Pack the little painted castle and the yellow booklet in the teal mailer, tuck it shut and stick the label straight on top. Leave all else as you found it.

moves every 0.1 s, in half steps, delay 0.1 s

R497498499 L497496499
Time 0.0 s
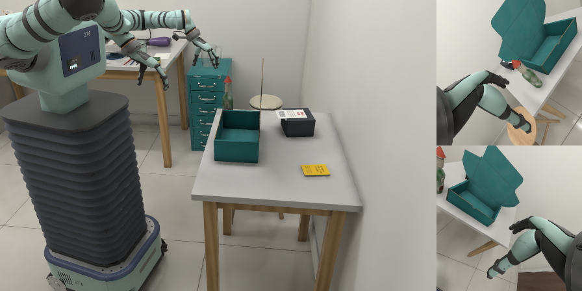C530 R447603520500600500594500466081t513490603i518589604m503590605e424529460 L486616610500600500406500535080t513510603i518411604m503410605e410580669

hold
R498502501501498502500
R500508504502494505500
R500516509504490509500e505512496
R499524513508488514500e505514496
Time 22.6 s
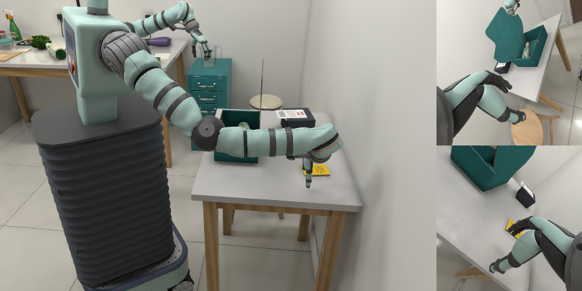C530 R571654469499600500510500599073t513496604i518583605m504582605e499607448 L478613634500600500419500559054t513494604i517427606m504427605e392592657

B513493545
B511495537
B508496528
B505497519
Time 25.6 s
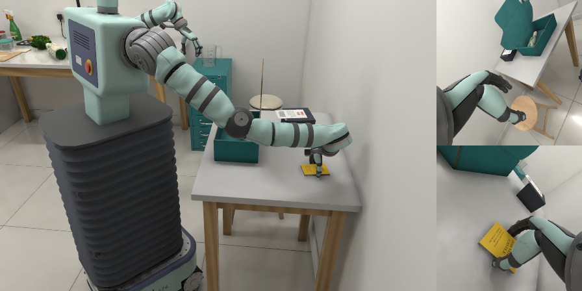C530 R581669493500600501498499600059t513504604i518574605m503578605e514612466 L469613644500600500412500547054t513494604i517427606m504427605e380592655

Rm500495500
Rm500495500
Rm500495500
Rm500495500
Rm500495500
Rt500502500m500500501
Rt500507500i500495500m500499500
Rt500513500i500492500m500497500
Rt501516499i500489500m500495500
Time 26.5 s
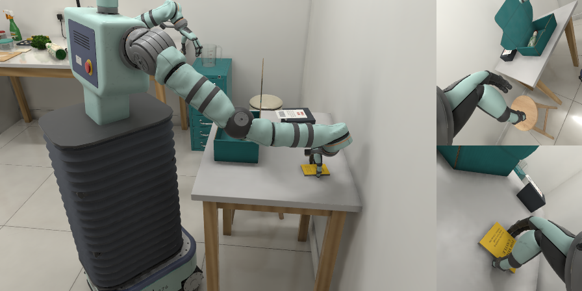C530 R581669493500600500499500600056t513505604i518574605m503575605e514612466 L469613644500600500412500547054t513494604i517427606m504427605e381592655

hold
Rt501516499m500494500
Ri499489500
Rm500494500
hold
R497496499
R497478499
R496452502
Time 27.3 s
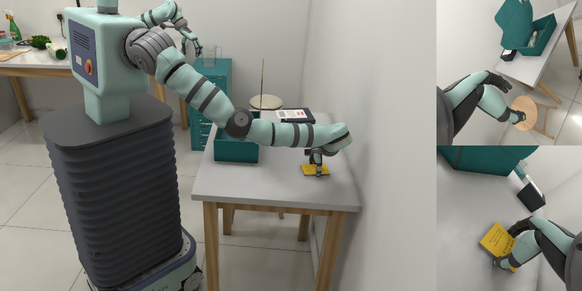C530 R581669493500600500498500600055t512506604i517573605m503574605e514612466 L469613644500600500412500547054t513494604i517427606m504427605e381592655

R488428512
R480412524
R475406533502502499500
R473402538
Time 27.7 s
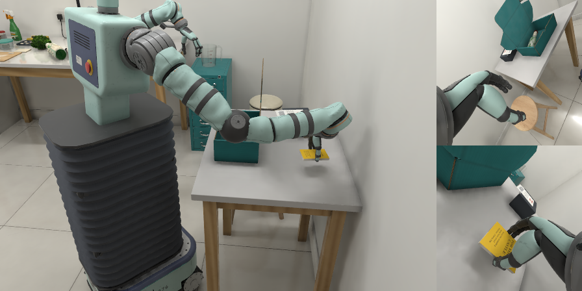C530 R578651498501600500499500600055t513506604i517573605m503574605e511610457 L469613644500600500412500547054t513494604i517427606m504427605e380592655

R470402540502500499500
R470402540501500497500
R470402540
R470402540502500499500
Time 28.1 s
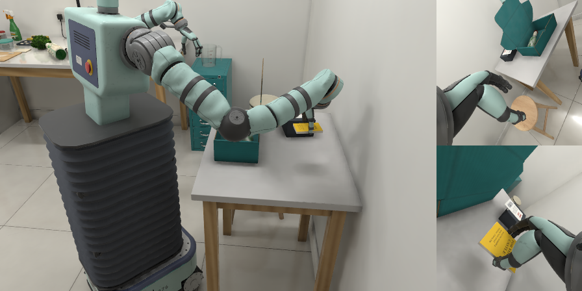C530 R573632505503600499500501600055t513506604i517573605m503574605e510606452 L469613644500600500412500547054t513494604i517427606m504427605e381592655

R468402541e516462493
R467402539502500499500e518460496
R465402540e521454497
R462404539502500499500
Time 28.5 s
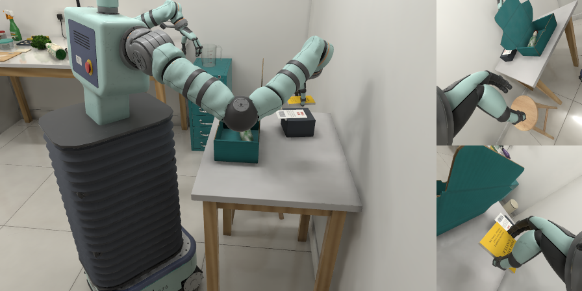C530 R566612514504600500500500600055t513506604i517573605m503574605e514597449 L469613644500600500412500547054t513494604i517427606m504427605e380592655

R459406540
R455408542502500499500
R447416543
R437426546503496501500e516458511
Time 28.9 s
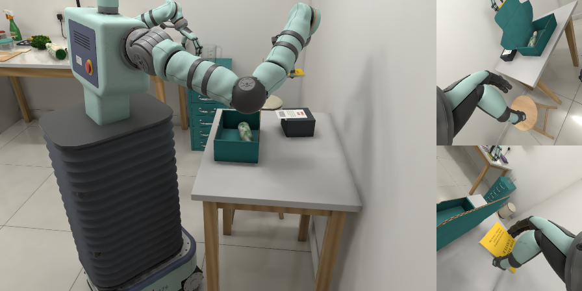C530 R555590525505600500500500600055t513506604i517573605m503574605e519581449 L469613644500600500412500547054t513494604i517427606m504427605e380592655

R428442550503492501500e517468519
R419460554500490500500e518476520
R413484554500486500500e516490521
R410504553501484502500e515506528
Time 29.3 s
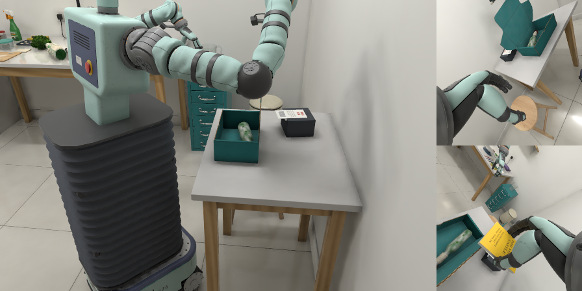C530 R538582536506600500492501600055t513506604i517573605m503574605e522575453 L469613644500600500412500547054t513494604i517427606m504427605e381593656

R413524550502484504500e514522531
R418542547502482504500e513536540
R427558548501480502500
R437566550501480502500
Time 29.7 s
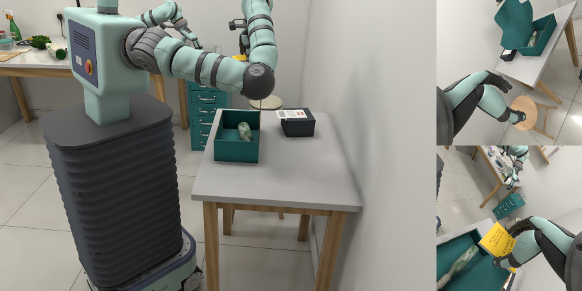C530 R522589545504600500481501598055t513506604i517573605m503574605e524579458 L469613644500600500412500547054t513494604i517427606m504427605e380593655

R447576548502480504500
R457582546501480502500e493578549
R466586541501482502500e484582547
R472588541501482502500e478578543
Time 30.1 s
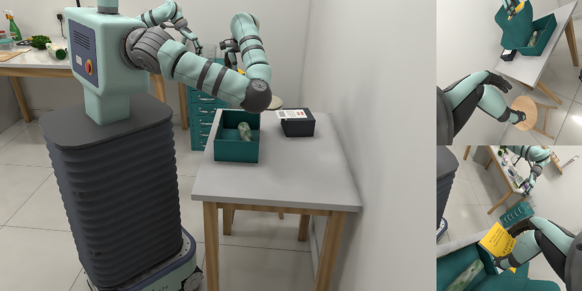C530 R511610557502600500465500594055t513506604i517573605m503574605e524598471 L469613644500600500412500547054t513494604i517427606m504427605e380592655

R478592538501482502500e471574539
R483594536499484503500e466570537
R486592537498484501500e463564536
R489588535500484500500e463556536
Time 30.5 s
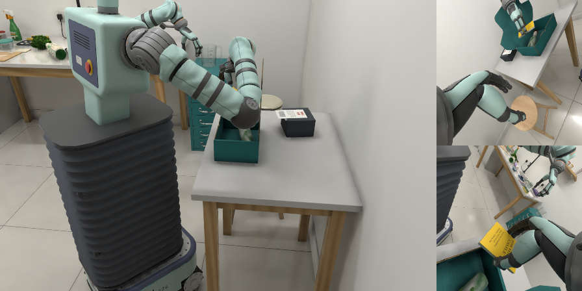C530 R507629565500600500455500589055t513506604i517573605m503574605e519610477 L469613644500600500412500547054t513494604i517427606m504427605e380592655

R493572527500488500500e468544527
R493550518500492500500
R495526509
hold
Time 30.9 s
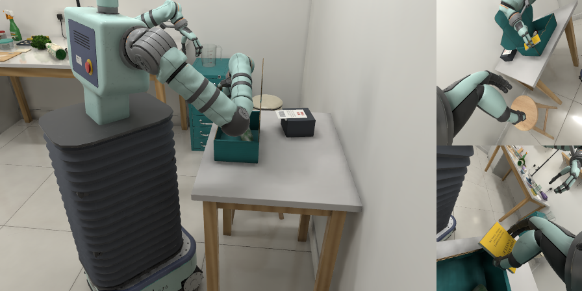C530 R505644571500600499447501585055t513506604i517573605m503574605e511620483 L469613644500600500412500547054t513494604i517427606m504427605e380592655

R499496498502500499500
R501496497
hold
hold
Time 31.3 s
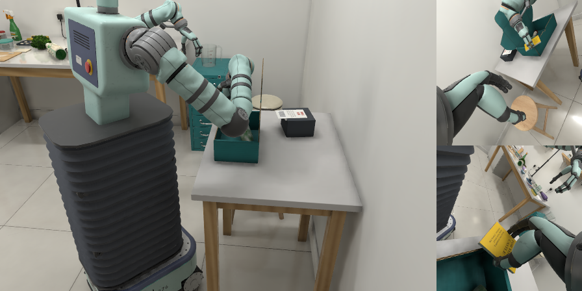C530 R505644571500600500447500585055t513506604i517573605m503574605e511620483 L469613644500600500412500547054t513494604i517427606m504427605e380592655

B500502494
B499505482
R497496499 B499509470
B499513458
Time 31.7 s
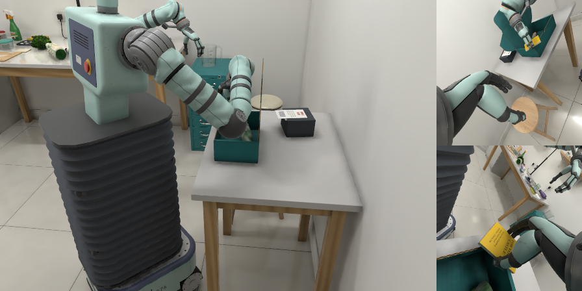C530 R506644568500600500450500587055t513506604i517573605m503574605e509620481 L472613642500600500414500550054t513494604i517427606m504427605e383592657

B498517448
B498519440
B498521433
B498522428
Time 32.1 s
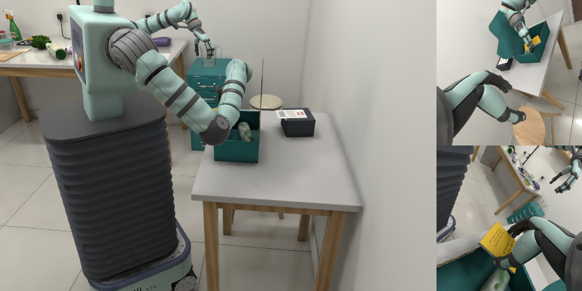C530 R506643555500600500468500595055t513506604i517573605m503574605e492620468 L487613635500600500425500566054t513494604i517427606m504427605e404592666

B498523425
B499523425
B499523427
B498522430
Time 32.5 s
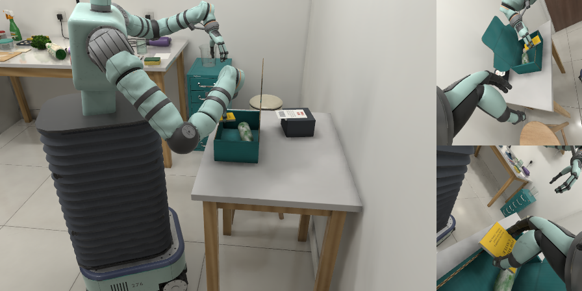C530 R504643541500600500488500599055t513506604i517573605m503574605e475620460 L501613623500600500440500580054t513494604i517427606m504427605e423592670

B498520436
B499517445
B499514455
B499511465
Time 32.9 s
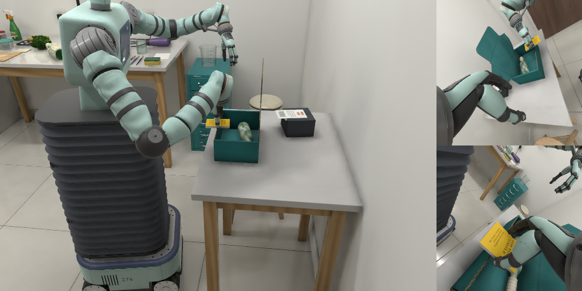C530 R499643529500600500508500600055t513506604i517573605m503574605e451620455 L513613610500600500457500590054t513494604i517427606m504427605e449592671

B499507477
B499503489
hold
hold
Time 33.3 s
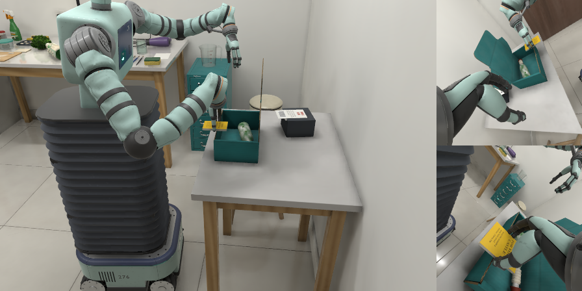C530 R497644526500600500512500599055t513506604i517573605m503574605e447620454 L515613606500600500461500592054t513494604i517427606m504427605e453592671

hold
hold
R515490500497500499500
R533486501494500496500
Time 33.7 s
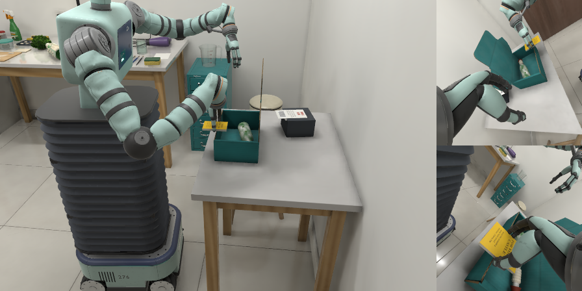C530 R498643526500600500512500599055t513506604i517573605m503574605e447620454 L515613606500600500461500592054t513494604i517427606m504427605e453592671

R548486500
R557490501
R549502496503500501500
R533512492505500502500
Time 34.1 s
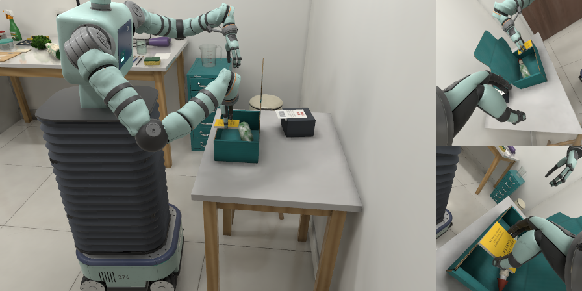C530 R510642526500600498512502599055t513506604i517573605m503574605e455616459 L515613606500600500461500592054t513494604i517427606m504427605e453592671

R515508493
R503500497502502499500
hold
hold
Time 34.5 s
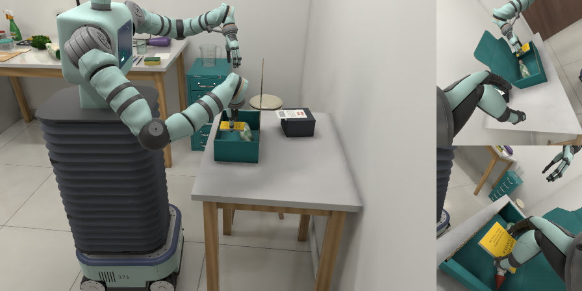C530 R512644525500600500513500599055t513506604i517573605m503574605e456616459 L515613606500600500461500592054t513494604i517427606m504427605e453592671

hold
Rt500516499i501489499
R498498496
hold
hold
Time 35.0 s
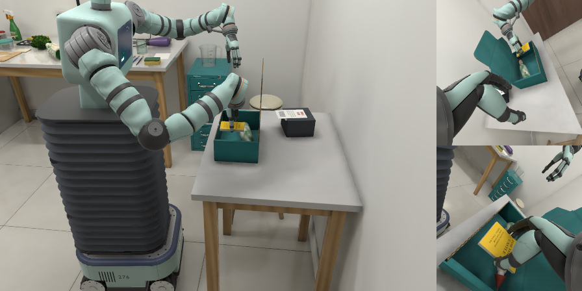C530 R512644525500600500513500599055t512506604i519573605m503574605e455616459 L515613606500600500461500592054t513494604i517427606m504427605e453592671

hold
R497518499
R498542501e487524519
R500562500e481532526
R498574501e478532525
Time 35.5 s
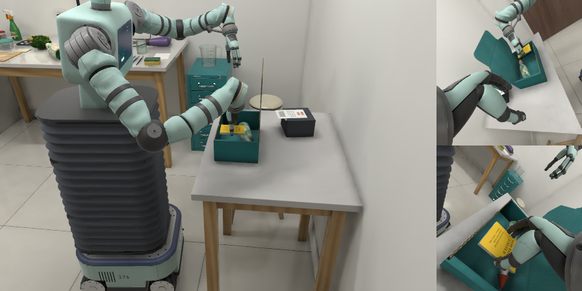C530 R512649525500600500513500599055t512506604i519573605m503574605e454619461 L515613606500600500461500592054t513494604i517427606m504427605e453592671

R497572499e482528523
R497560499
R497542499t502516499i499490500
R498526501
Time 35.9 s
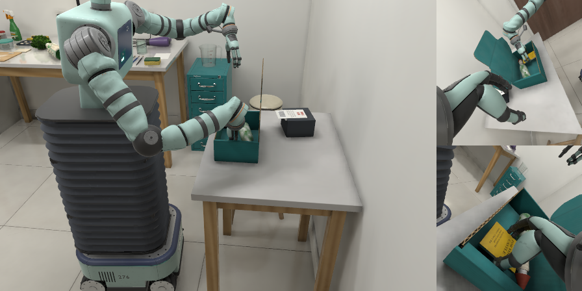C530 R512666525500600500513500599055t512506604i519573605m504574605e449626466 L515613606500600500461500592054t513494604i517427606m504427605e453592671

R497512499
hold
hold
hold
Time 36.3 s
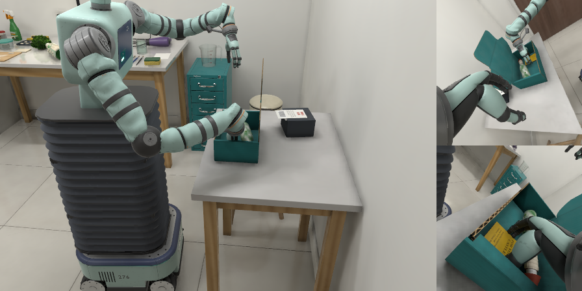C530 R512668525500600500513500599055t513506604i518573605m503574605e448626467 L515613606500600500461500592054t513494604i517427606m504427605e453592671

Rt501508500i500495500m500497500 Lt500506500i500494500m500495500
Rt499500500i500499500m500499500 Lt500510500i500490500m500490500
Rt500499500i500501500m500501500
Rt500499500i500502500m500502500
Rt500499500i500503500m500503500
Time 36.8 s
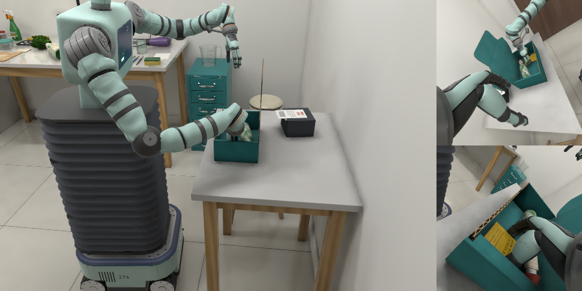C530 R512668525500600500513500599058t512503604i518574605m503575605e449626467 L515613606500600500461500592072t512503604i518418606m504418605e453592671

Rt500498500i500503500m500503500
Rt500494500i500505500m500506500
Rm500504500
hold
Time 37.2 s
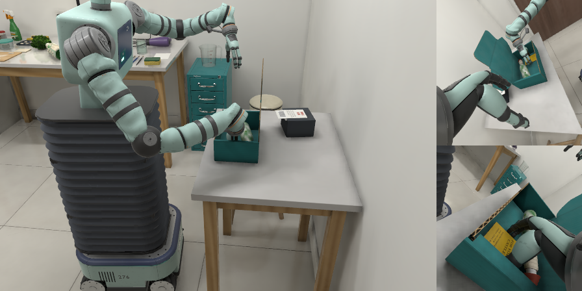C530 R512668525500600500513500599067t512500604i518579605m503580605e449626467 L515613606500600500461500592074t512504604i518418606m504417605e453592671

Rt500499500
R498484501 L502496495499504498500
R498460501 L510496487500512496500
R499434498 L516494477499522494500
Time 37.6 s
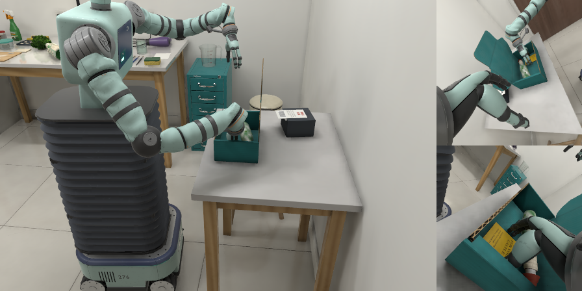C530 R512666525500600500513500599070t512497604i518580605m503581605e449625465 L515613605501600500463501593074t512504604i518418606m504417605e455593669

R499412498 L522492471499530492500
R497400493501496497500 L527494466499534492500
R492398482502490495500e521462469 L527494466499536492500
R490402467503484492500e514460463 L527492466500536489500
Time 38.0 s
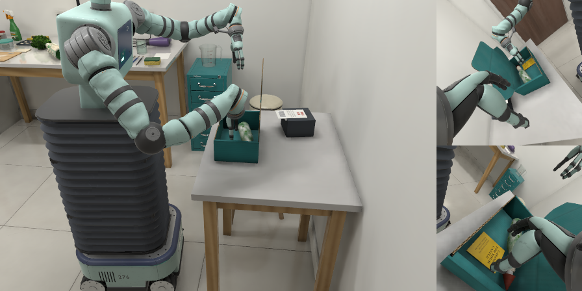C530 R512647524502600500511500599070t512497604i518580605m503581605e454617459 L521612599506600498486503599074t512504604i518418606m504417605e463594661

R490406454503478488500e512456458 L526492464500536489500
R501410447502472486500e514452463 L526492464498536490500
R518416446502470484500 L527492466498536490500
R530424449502468484500 L529494467500534489500
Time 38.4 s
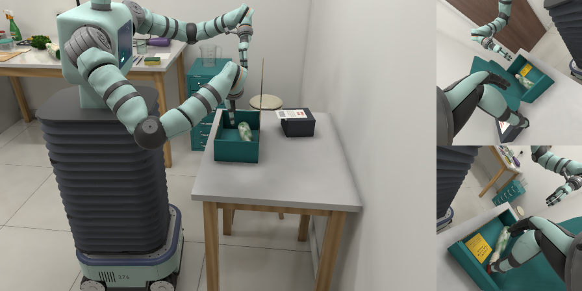C530 R512627514512599503493498600070t512497604i518580605m503581605e457607450 L528611592512599494515504599074t512504604i518418606m504417605e471592651

R538434452501466487500 L527494468500534489500
R548442455501468487500 L527494468498536490500
R556452453501468487500 L527494468498536490500
R555464456501472488500 L527492468500534489500
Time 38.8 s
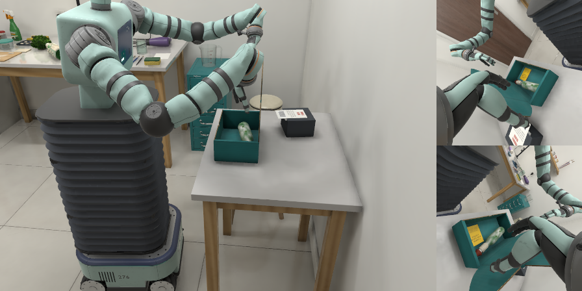C530 R523614504521597508468499595070t512497604i518580605m503581605e464596450 L535611584517598488541504591074t512504604i518418606m504417605e479589639

R547476464500478491500 L527492468500534489500
R531486475500486496500 L523492472498530490500
R511492491 L516494477499524492500
R500496500499500498500 L508494488500516496500
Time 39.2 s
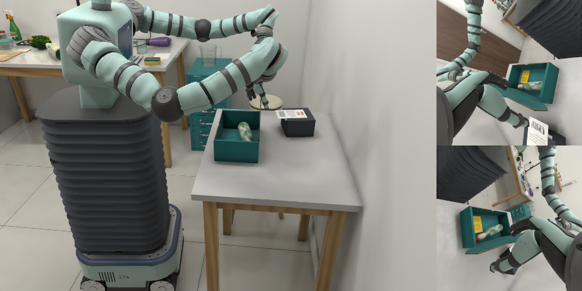C530 R532610497524596513454499589070t512497604i518580605m503581605e469590453 L541610577520596483562501578074t512504604i518418606m504417605e484583626

L500496496
hold
hold
hold
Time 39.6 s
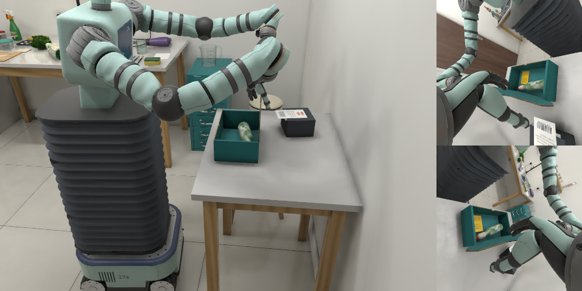C530 R532609497525596513454500589070t512497604i518580605m503581605e469590453 L542610576520596482566500575074t512504604i518418606m504417605e485581624

hold
R498508501t500506500i500495500m500495500 L497508503t500494500i500504500m500506500
R500522500498502501500 L497520503499498498500
R500534500t500506500i500495500m500495500 L498532501t500495500
R498542501t500506500i500495500m500495500 L496540502t500495500i500503499m500505500
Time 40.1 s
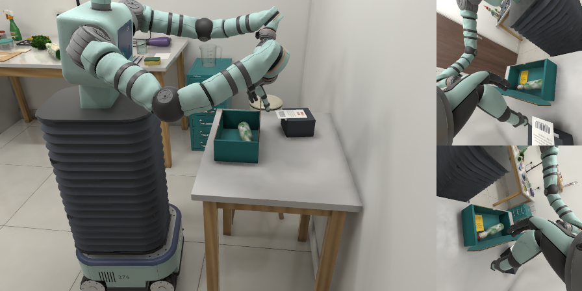C530 R533613497524596512455500589061t512502604i518576605m503577605e468593454 L543613576521596482566500576064t513499604i517421606m504422605e484584625

R496542502t500506500i500495500m500495500e496532515 L496542502t500495500i500503500m500505500
R496538502t500506500i500495500m500495500 L496538502t500495500i500504500m500505500
R496528502499504498500t500505500i500495500m500495500 L496528502500496500500t500495500i500505500m500505500
R498516501499512498500t500505500i500495500m500495500 L496516500500490500500t500495500m500505500
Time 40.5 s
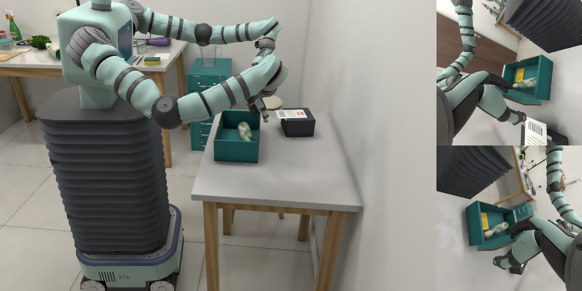C530 R533622497524596512455500589051t513508604i518571605m503572605e467598455 L543622576521596482565500576056t513495604i517424605m504427605e483588624

R497506503499522503500t500505500i500495500m500495500 L495506498503478501500t500496500i500504500m500505500
R495500504498530505500i500495500m500495500 L496498500504470505500t500496500i500505500m500505500
R497496503497534508500t500504500i500495500m500495500 L496496500503466507500t500496500i500505500m500505500
R497496503498536510500t500499500i500495500m500495500 L495496498504464509500t500496500i500505500m500505500
